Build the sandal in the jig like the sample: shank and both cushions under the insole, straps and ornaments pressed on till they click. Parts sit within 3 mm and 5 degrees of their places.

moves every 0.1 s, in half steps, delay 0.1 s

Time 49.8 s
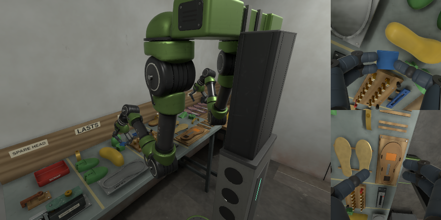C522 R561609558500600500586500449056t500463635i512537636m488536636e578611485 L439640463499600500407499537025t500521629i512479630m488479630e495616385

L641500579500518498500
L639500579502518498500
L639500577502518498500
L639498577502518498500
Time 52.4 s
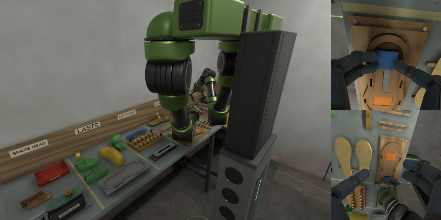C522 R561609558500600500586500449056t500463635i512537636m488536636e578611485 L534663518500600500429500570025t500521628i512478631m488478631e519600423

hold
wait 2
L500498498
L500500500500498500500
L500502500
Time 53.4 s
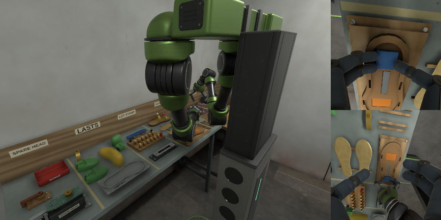C522 R561609558500600500586500449056t500463635i512537636m488536636e578611485 L534664518500600500428500569025t500521628i512478631m488478631e519600424

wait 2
Lt500499499i500502499m500502499
Lt500499500i500501500m500501500
Lt500502500i500498500m500498500
Lt500503500i500497500m500497500
Lt500505500i500495500m500495500
Lt500507501i500492500m500493500
Lt500506501i500492500
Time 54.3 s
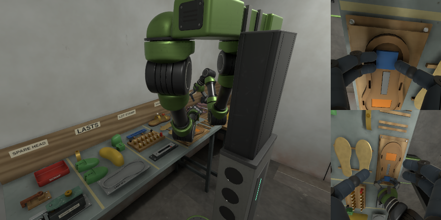C522 R561609558500600500586500449056t500463635i512537636m488536636e578611485 L534664518500600500428500569031t500524628i512476631m488475631e519600424

Li500493500
Li500495500m500497500
Lt500502501i500496500
L500494498t500510506i500489505m500490505
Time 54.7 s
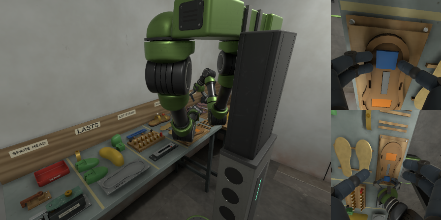C522 R561609558500600500586500449056t500463635i512537636m488536636e578611485 L534664518500600500428500569041t500528629i512469630m488471631e519600424

L500482498t500512507i500489506m500489506
L490480506t500513507i500490507
L474486520t500510504i500498503m500496503
L466492530t500501500i500504500m500502500
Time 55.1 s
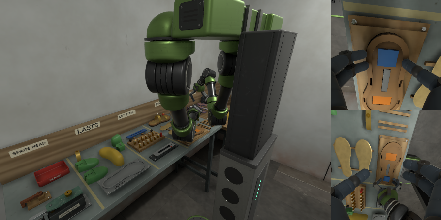C522 R561609558500600500586500449056t500463635i512537636m488536636e578611485 L533662518500600500428500569063t500540636i512458637m488461636e518599425

L466496530t500497499i500506499
L474500522t500496498
L486506512t500497499
L494512504
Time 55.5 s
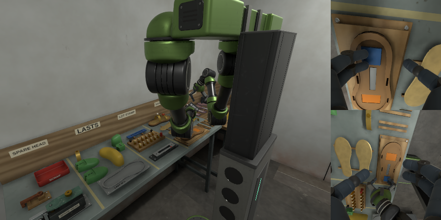C522 R561609558500600500586500449056t500463635i512537636m488536636e578611485 L528662524500600500428500569058t500538635i512463636m488463636e517597429

L498516498
L498522496
L498528496
L498532496500500500500
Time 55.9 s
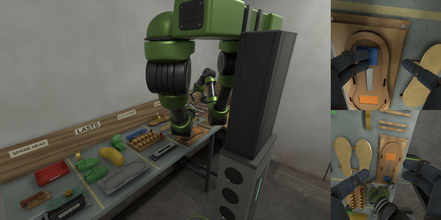C522 R561609558500600500586500449056t500463635i512537636m488536636e578611485 L528663524500600500428500570056t500537635i512464635m488464635e517596430

L498536496
L498534496
L498534494i500500503m500501503
Li500500505m500501505
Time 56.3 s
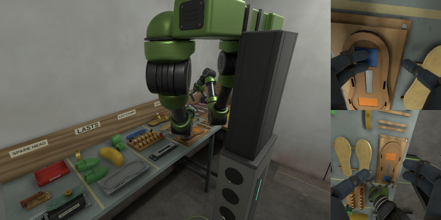C522 R561609558500600500586500449056t500463635i512537636m488536636e578611485 L528665524502600499429502570057t500537635i512464633m488464633e517595431

hold
Li500500506
Li500500506m500500506
Rt500498502i500501501m500502501 Li500500506
